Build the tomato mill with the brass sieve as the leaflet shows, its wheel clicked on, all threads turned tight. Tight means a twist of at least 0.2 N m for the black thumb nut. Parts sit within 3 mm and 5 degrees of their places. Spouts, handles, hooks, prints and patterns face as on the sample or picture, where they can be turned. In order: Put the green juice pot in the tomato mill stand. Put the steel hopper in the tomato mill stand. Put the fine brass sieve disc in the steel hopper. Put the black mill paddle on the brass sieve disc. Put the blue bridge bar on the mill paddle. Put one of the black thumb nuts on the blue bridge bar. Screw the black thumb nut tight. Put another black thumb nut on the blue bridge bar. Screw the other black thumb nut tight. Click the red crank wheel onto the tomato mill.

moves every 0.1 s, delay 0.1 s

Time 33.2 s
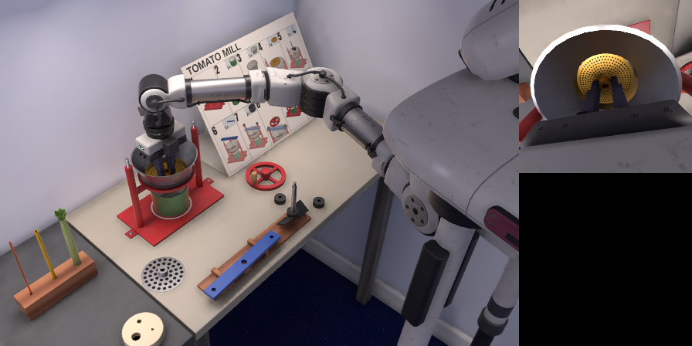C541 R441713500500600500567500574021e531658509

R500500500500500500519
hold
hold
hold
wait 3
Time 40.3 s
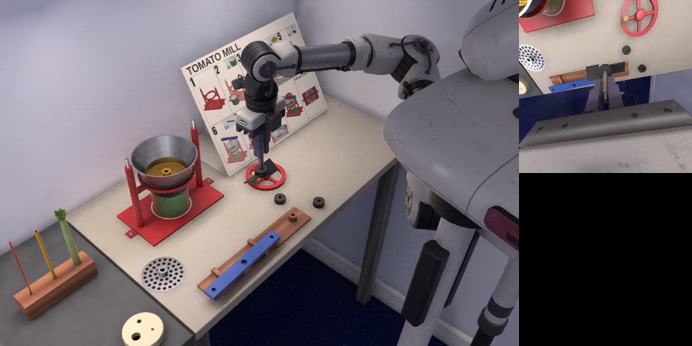C541 R494686492501600500564500577011e578643521

R451476509
R451477509
R451479509
R450480509
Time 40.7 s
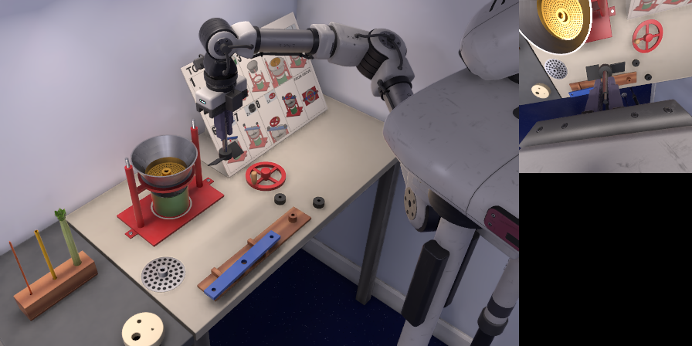C541 R473676495501600500564500577011e558638516

R449482509
R448485509
R449489509
R456497508
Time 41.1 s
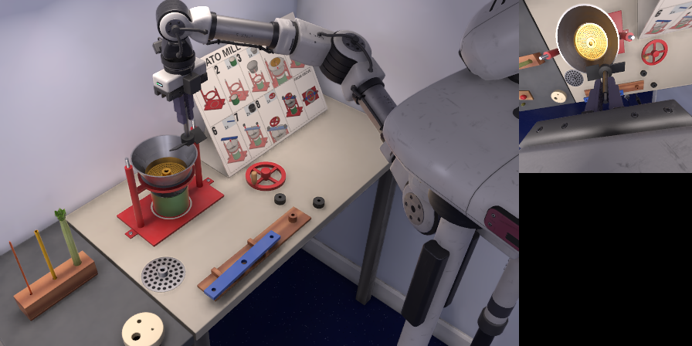C541 R451669499501600499564500577011e538636506

R465505507
R479512505
R491514503
R498513501
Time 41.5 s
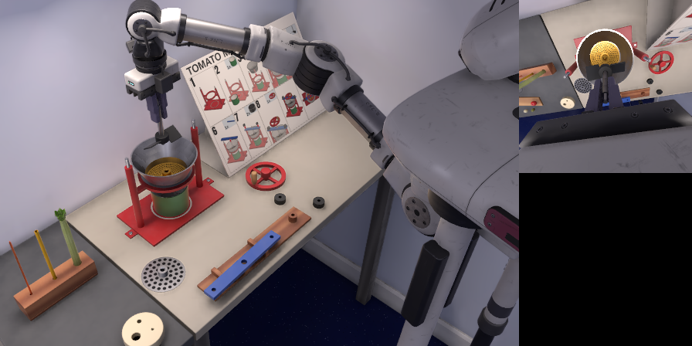C541 R441672500501600500564499577011e528638501

R500508500
R500505500
R500503501
hold
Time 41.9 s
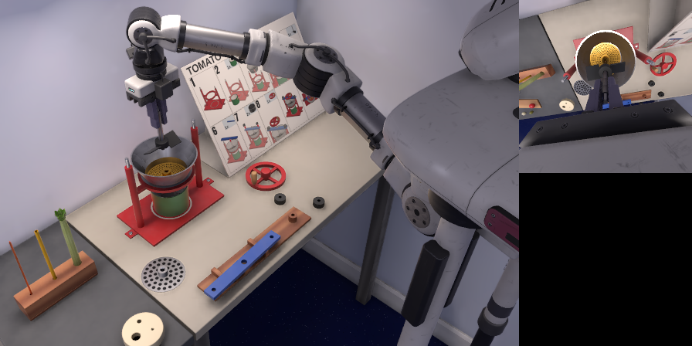C541 R441675500501600500564499577011e529640502

hold
hold
R501506500
R501513500
R500524500
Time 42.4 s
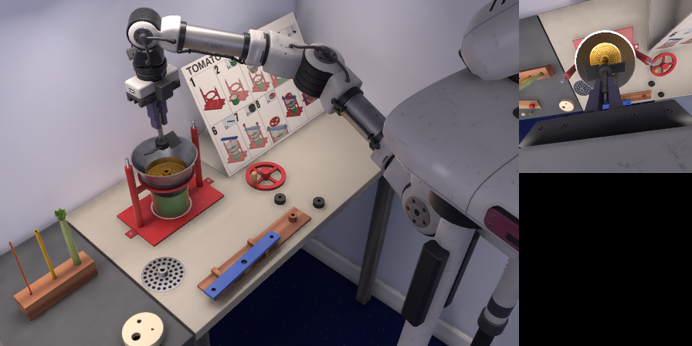C541 R441676501500600500564499577011e529640502

R499530500
R500529500
R500524500
R501517500
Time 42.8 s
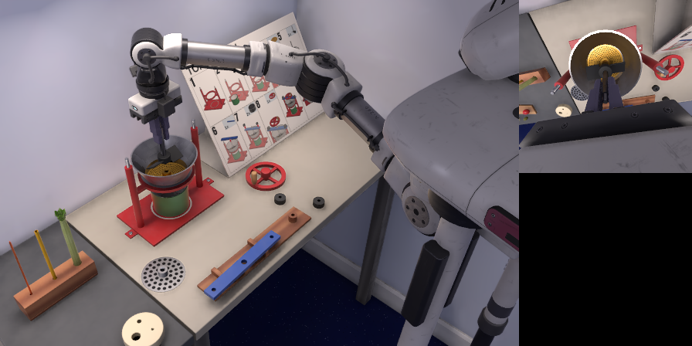C541 R441688501501600500564499577011e530645505

R501512500
R500509500
R500508500
R500505500
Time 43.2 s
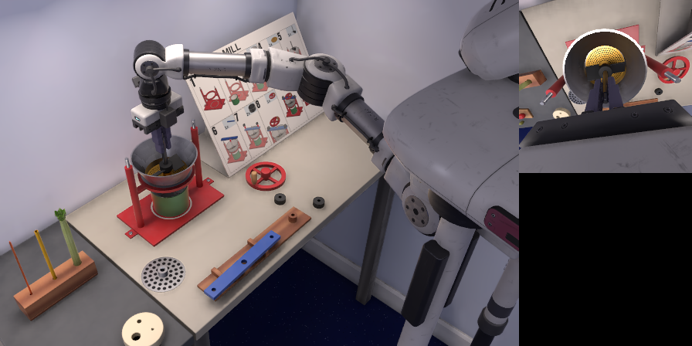C541 R441694501500600500564500577011e531648506

hold
R500500500
hold
R500500500500500500523
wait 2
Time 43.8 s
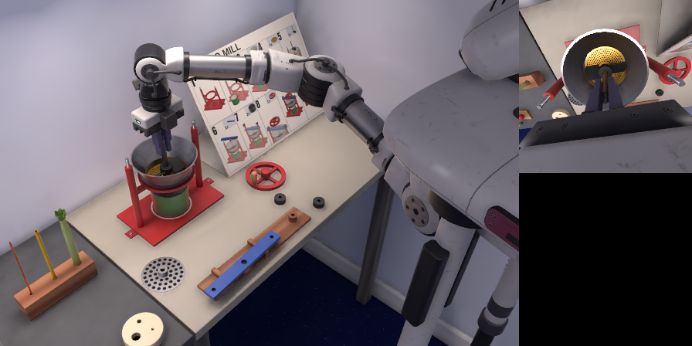C541 R441695501500600500564500577011e531649507

hold
hold
hold
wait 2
R500494500
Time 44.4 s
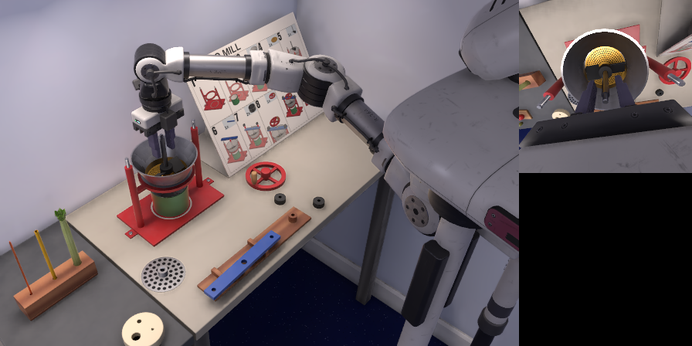C541 R441695501500600500564500577034e531649507

R500485500
R500471500
R502462498500501500514
R510468489501508500500
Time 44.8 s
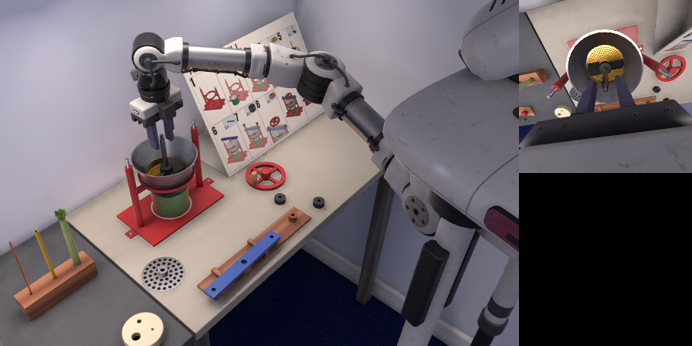C541 R441687501500600500564500577034e530646505

R520482479501515500500
R525497473500518500500
R526507472499519500500
R526514473499519500500
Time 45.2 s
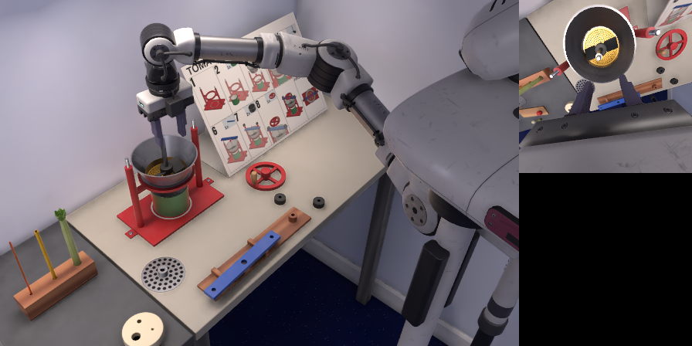C541 R450681492500600501579499562048e536640507

R525516474500519500500
R524516474500519500500
R522516475499519500500
R522517476499519500500
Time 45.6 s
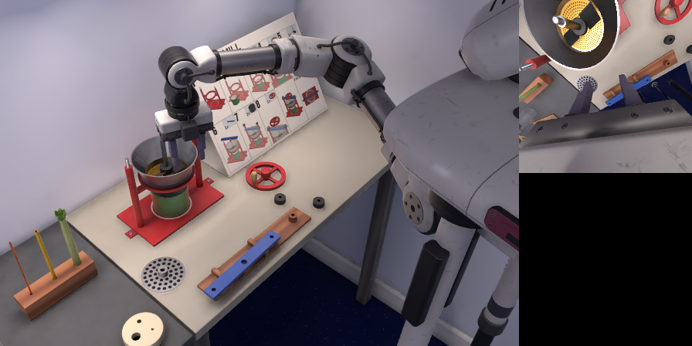C541 R461688480500600501594500534048e545640512

R522517477499519500500
R522517477500519500500
R521517477500519500500
R521518477499519500500
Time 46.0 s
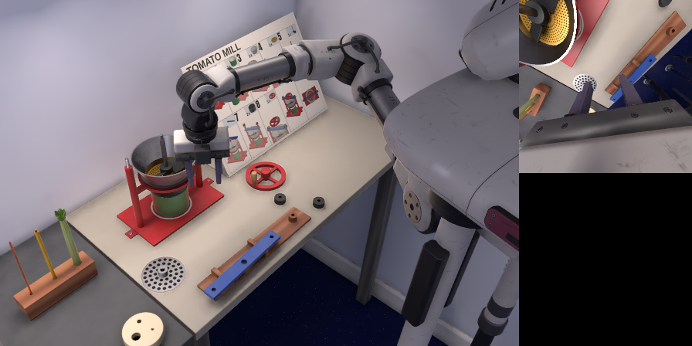C541 R470694471500600501599500510048e549640513

R521518478499519500500
R521519478500519499500
R521520478500519499500e501511504
R520522478500519500500e500515505
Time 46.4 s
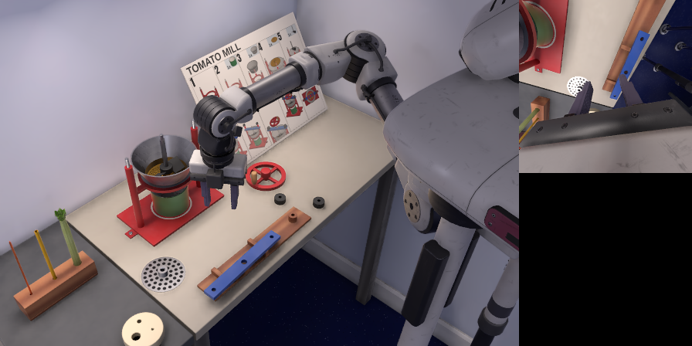C541 R479702462500600501598500483048e552639514

R520524478499519500500
R519527480500520500500
R517530482500519500500
R512532486500517500500
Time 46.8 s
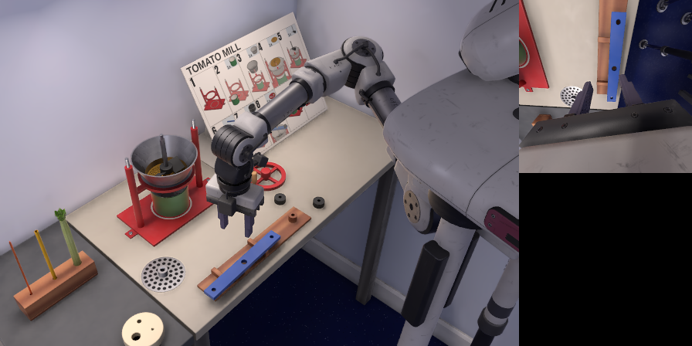C541 R487713453500600501590500456048e552643515

R508531491499515500500
R504525495499511500500
R502517498500507500500
R500511500500504500500
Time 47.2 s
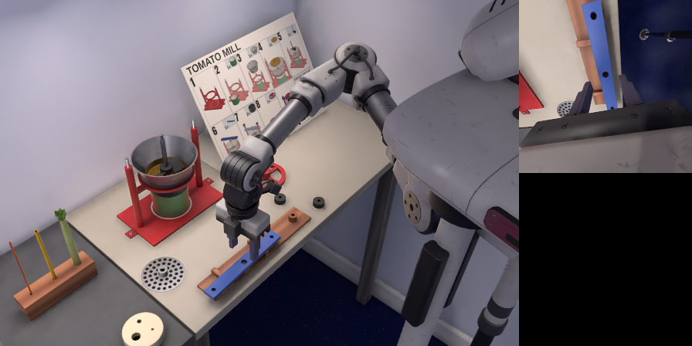C541 R490725449501600500579500439048e549646516

R499507500500502500500
R500505500500501500500
R500503500
hold
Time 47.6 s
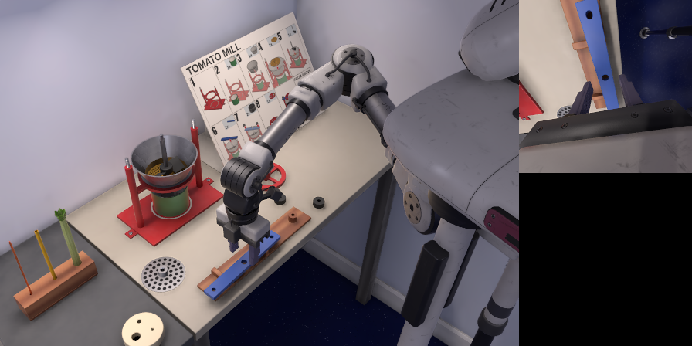C541 R490728449501600500578500437048e548648516

hold
hold
R500504500
R500508500
R500514500
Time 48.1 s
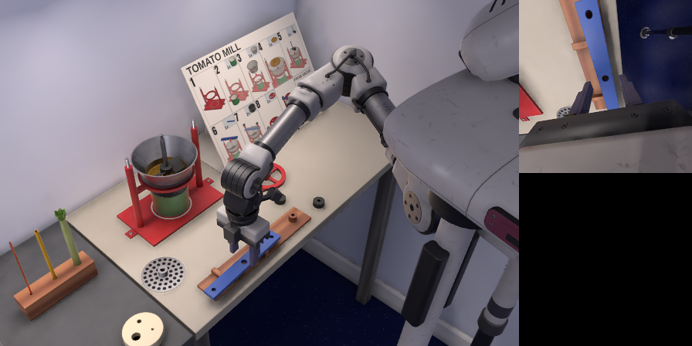C541 R490729449501600500578500437048e548648516

R500517500500500501500
R500515500
R500511500
hold
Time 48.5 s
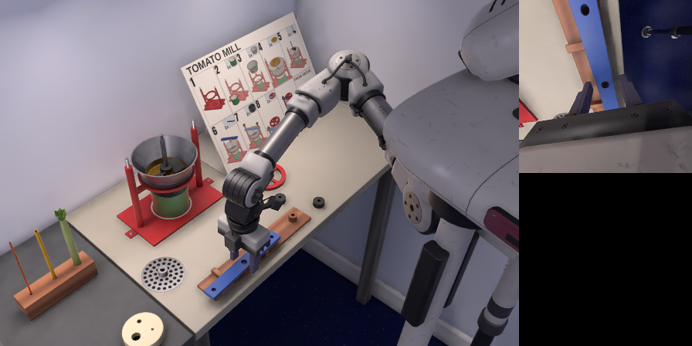C541 R490735449500600500578500437048e547651516

hold
hold
R500500500500500500460
R500500500500500500460
R500500500500500500460
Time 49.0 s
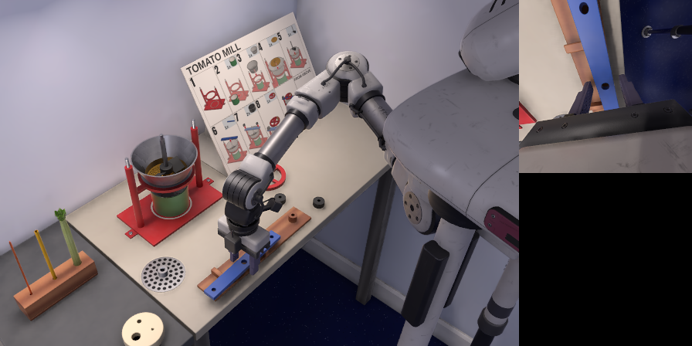C541 R490736449500600500578500437039e547652516

R500500500500500500461
hold
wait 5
R500494500
R500486501
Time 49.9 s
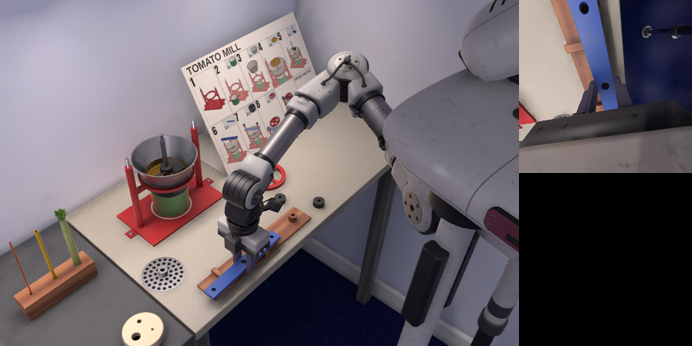C541 R490735449500600500578500437029e547652516

R498472502
R496461504500501500500
R491454509
R485453515
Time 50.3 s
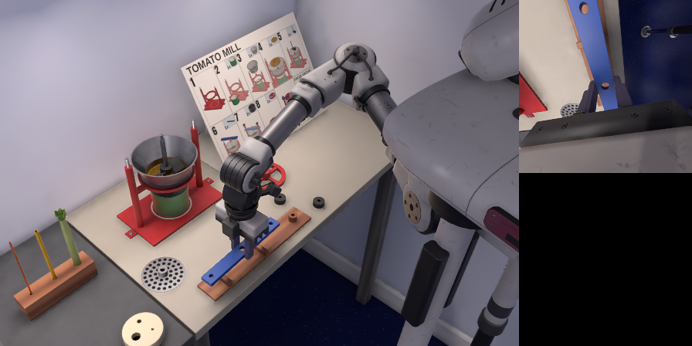C541 R488721451500600500577500436029e550644515

R479457522
R475461527500501500500
R472465530
R471468532500501500500
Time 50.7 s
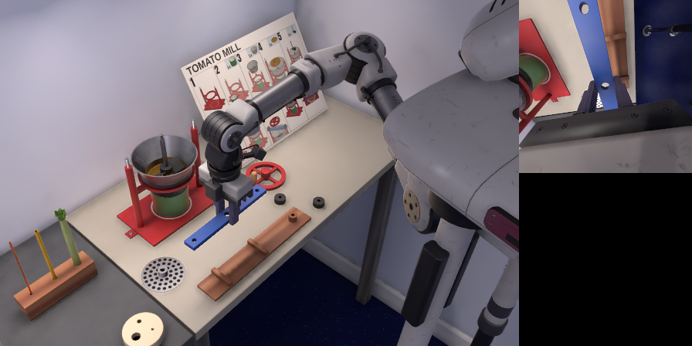C541 R478704462500600500576500436029e552639514

R470471532
R469472533
R469472533
R469473534500501500500
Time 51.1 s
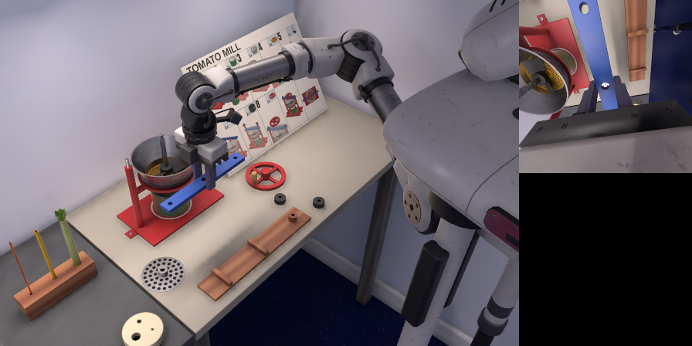C541 R465692476500600500576500435029e548637512

R468475534
R467476535
R467478535501501501500
R468481535
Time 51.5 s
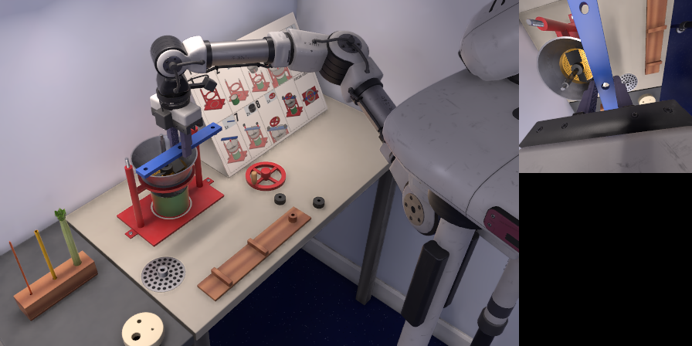C541 R453683489501600499576499435029e542636509

R472490531
R477499524
R487507513
R495511505
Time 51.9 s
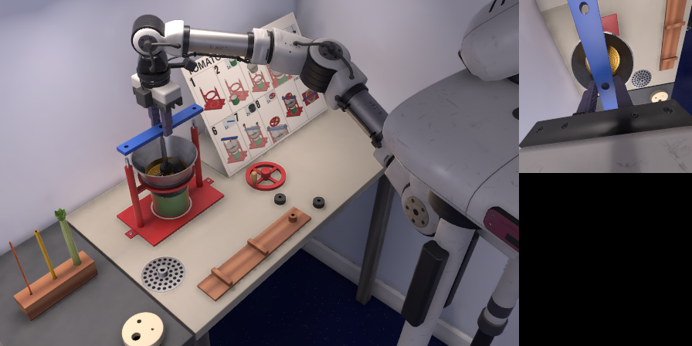C541 R441680501500600500575500434029e531638502

R499511501
R500508500
R500504500
R500502500
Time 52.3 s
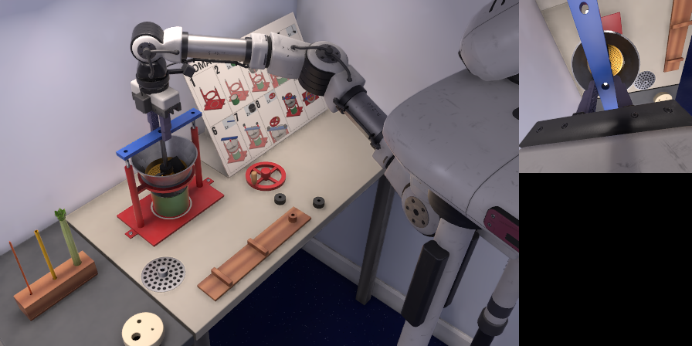C541 R441684501500600500575500434029e531640503

hold
hold
hold
R501503499
R501507499500500499500
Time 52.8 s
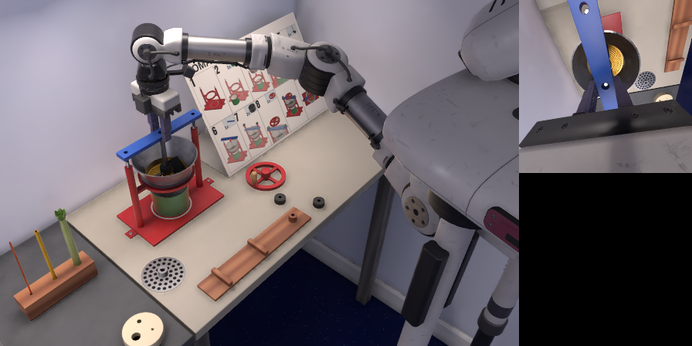C541 R441684501500600500575500434029e531640503

R500509500
R500508500
hold
hold
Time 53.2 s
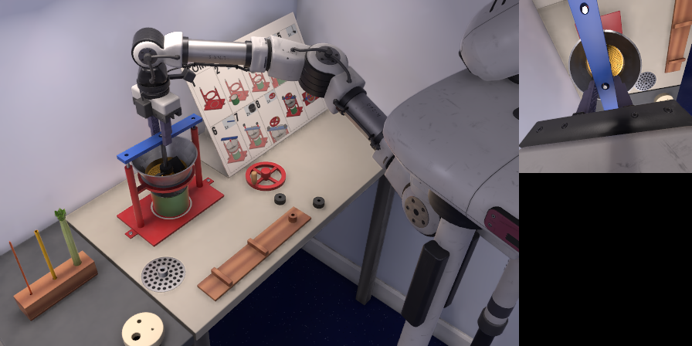C541 R441687501500600499575500434029e531641504

R500502500
hold
R500502500
R500505500
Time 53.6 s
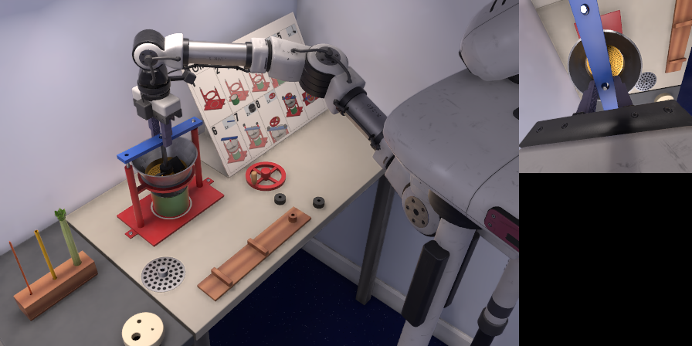C541 R441688501500600499575500434029e531642504

R500509500
R500512500
R500512500501500499500
R500508500
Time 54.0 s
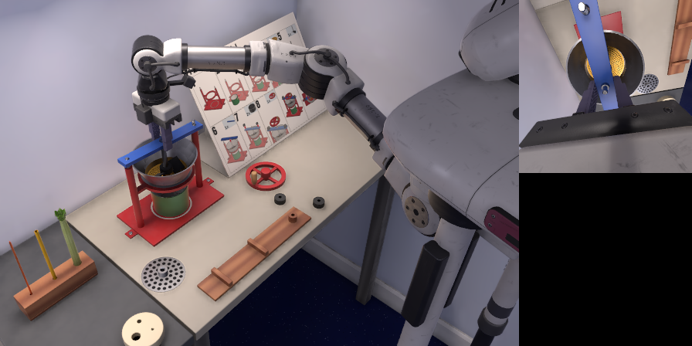C541 R441691501501600501575500434030e531642504

hold
hold
R500501500499500501518
hold
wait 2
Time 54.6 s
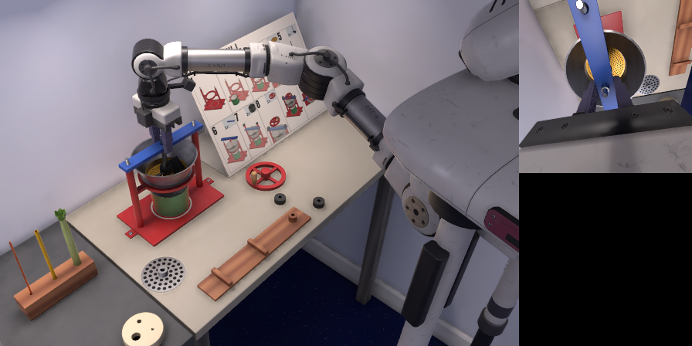C541 R441692501501600501575500434029e531643505

hold
hold
hold
hold
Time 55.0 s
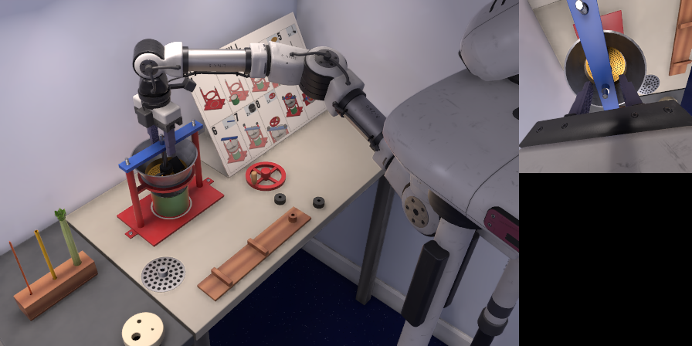C541 R441692501500600500575500434047e531643505

R500493500
R501485500500500500494
R502471500500498500500
R507464500500496500500
R524475501500492500500
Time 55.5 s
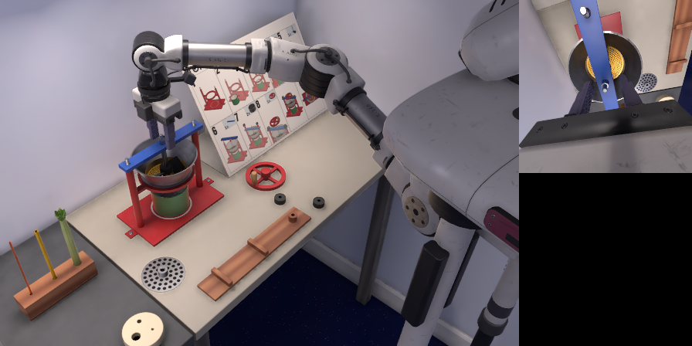C541 R442686501500600500575500434047e531641504

R543494503500488500500
R552510505500485500500
R552518505500484500500
R551522504500483499500
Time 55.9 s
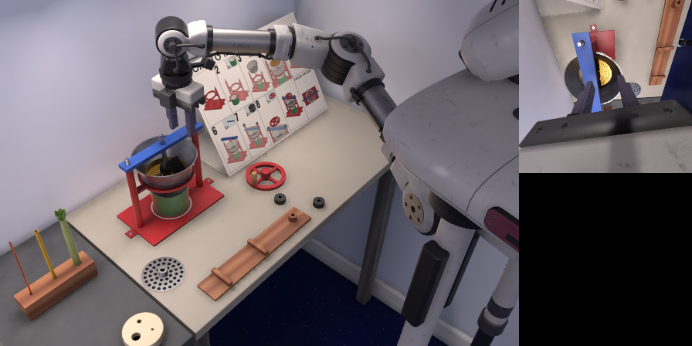C541 R457681502500600501585501447041e546637511

R551525504499483499500
R550526504499482499500
R550528504500482499500
R548529504500482500500
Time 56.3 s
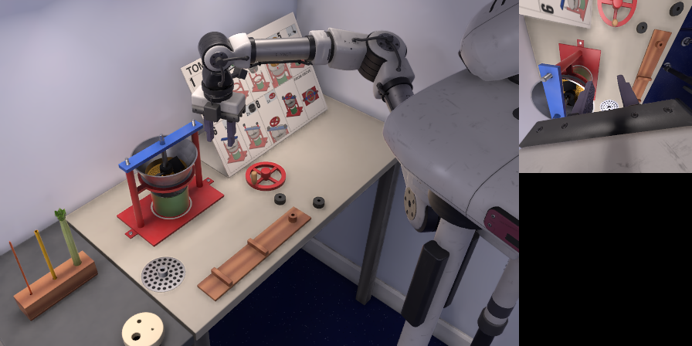C541 R480693504500600501596500473041e572643520

R547530504499482500500
R545532504499483499500
R542536503500483499500
R536541503500483499500
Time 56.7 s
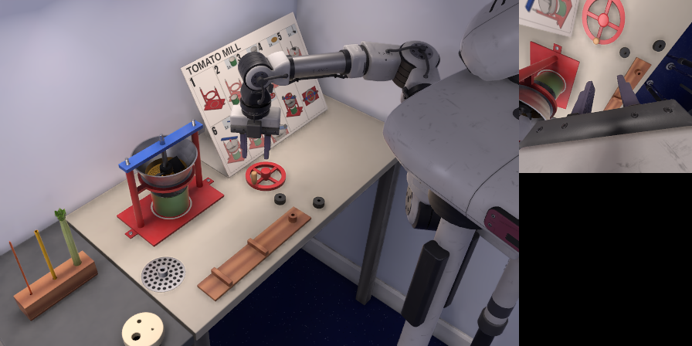C541 R498704505500600500600500495041e587650522

R529545502500484500500
R518543502500487500500
R510537501500490499500
R504527500500493499500
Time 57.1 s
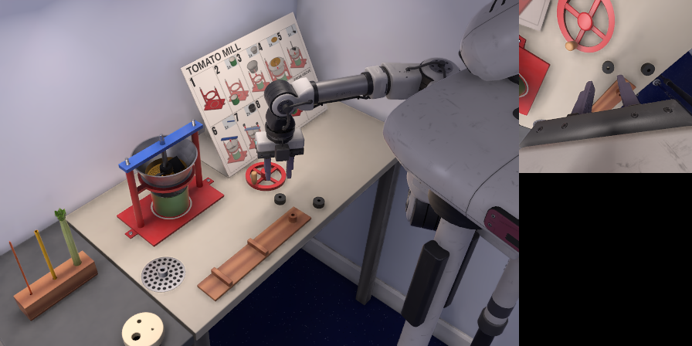C541 R510722506500600500598500518041e599660522

R502519500500496500500
R501512500500498500500
R500508500500499500500
R499505500500499500500
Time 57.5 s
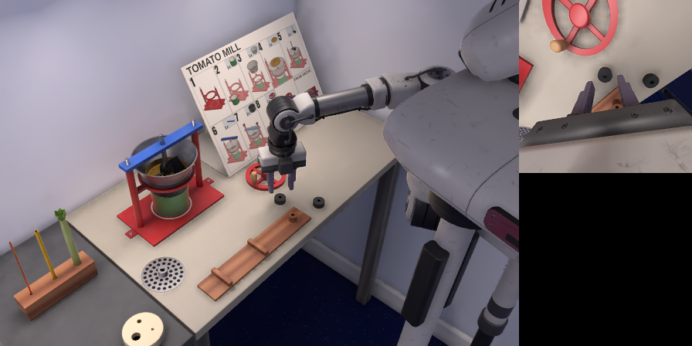C541 R511731506500600500597500526041e600664522

hold
R500501500
hold
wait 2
R500503500
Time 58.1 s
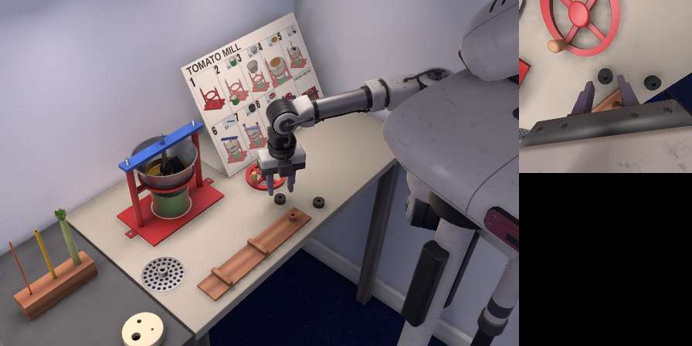C541 R511732506500600500596500526041e600665522

R500507500
R500513500
R500517500500499500500
R500515500
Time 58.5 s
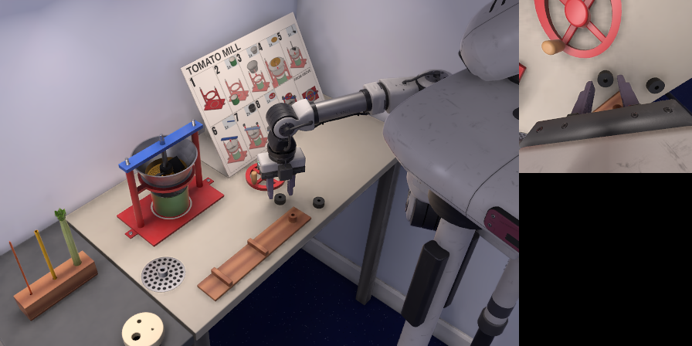C541 R511736506500600500596500526041e600667522

R500510500
hold
hold
R500500500
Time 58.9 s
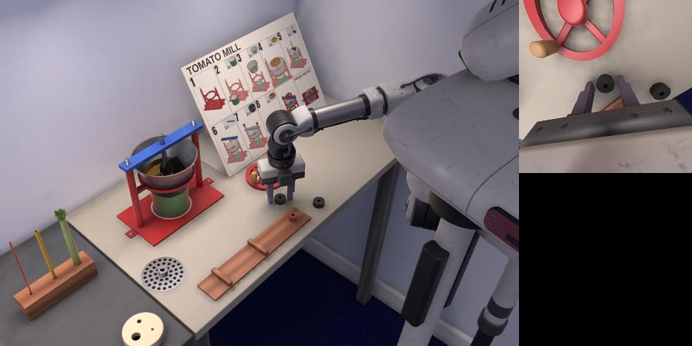C541 R511740506500600500596500527041e599669522

R500500500500500500460
R500500500500500500460
R500500500500500500460
R500500500500500500467
hold
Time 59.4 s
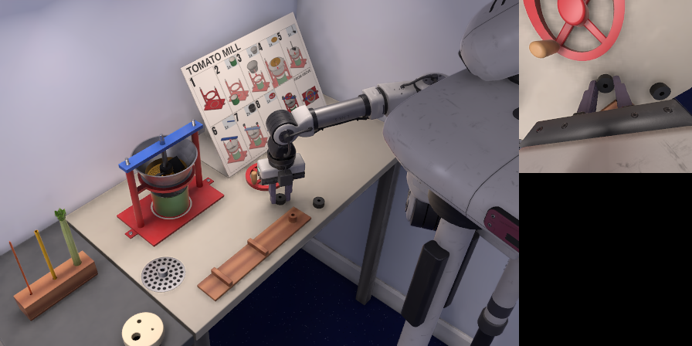C541 R511740506500600500596500527028e599669522

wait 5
R500494500
R500485500500498500500
R497471499500494500500
R493460498500491500500
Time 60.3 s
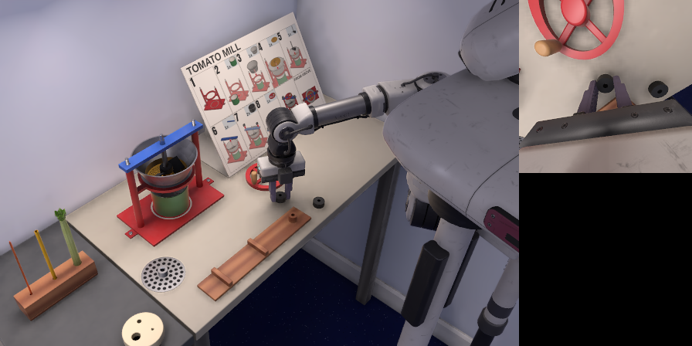C541 R511737506500600500596500528028e600667522

R485454496500488500500e485480501
R476453493500487500500e475481502
R467457490500486500500
R461462489500485500500
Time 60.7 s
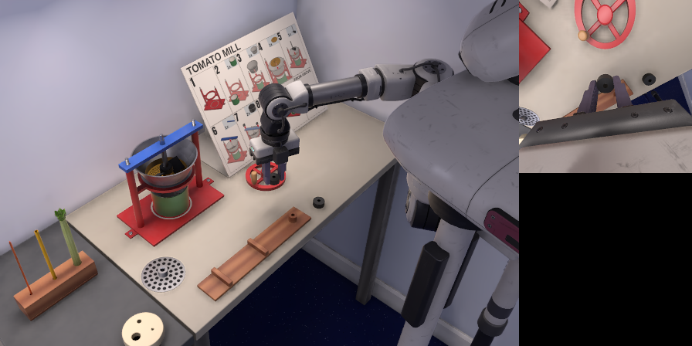C541 R503716504500600500589500546028e590657523

R458466488500484500500
R456469488500484500500
R454471487500484500500
R453472487500484500500
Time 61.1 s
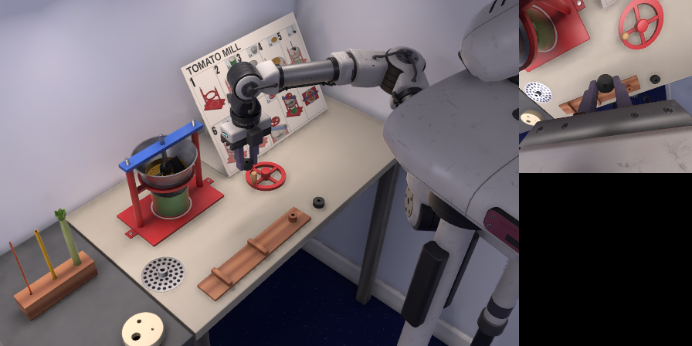C541 R488704500501600500578499563028e575652523

R453474487500484500500
R452475487500484501500
R452475487500484501500
R452476487500484501500
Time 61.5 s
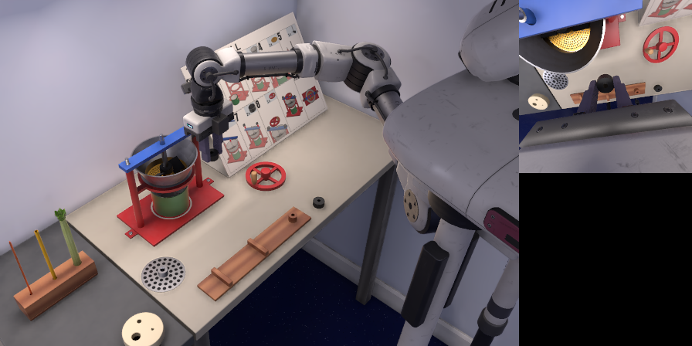C541 R468692494501600500561499579028e554647517

R451477487500484500500
R451478486501485500500
R450480486501485501500
R451482487501486501500
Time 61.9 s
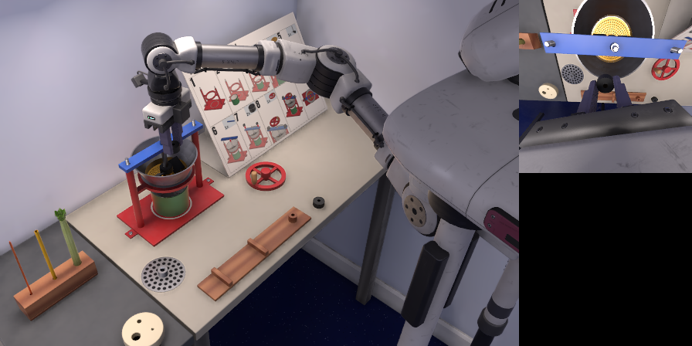C541 R447682488501600500541500591028e533644506

R456487489500488501500
R464493490500491500500
R475501494501494500500
R485506497501496501500
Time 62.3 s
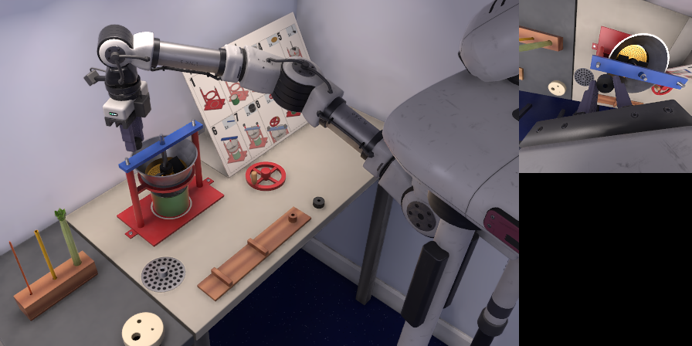C541 R427676483501600500523500597028e513642487

R493508500
R498507501
R500506500
R500504500
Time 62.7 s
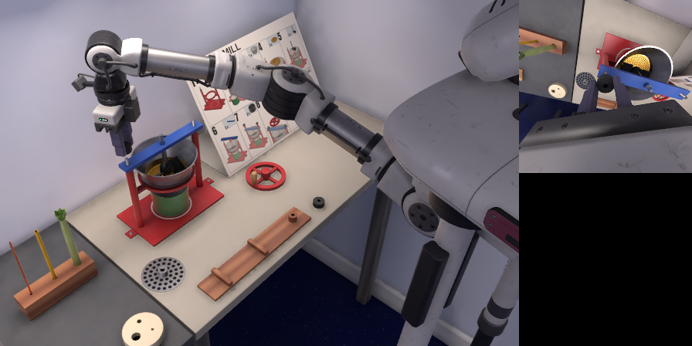C541 R425679482500600500521500598028e512644487

hold
hold
hold
R500504500
R500508501
